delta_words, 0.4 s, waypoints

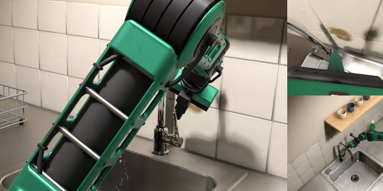R 108 377 1121, -12 72 69, 86 42 -28, 0. Camera 688, 1 28 96, 100 -2 0

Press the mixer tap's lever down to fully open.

R left 22 down 18 near 27 tipaway 5 tipright 3
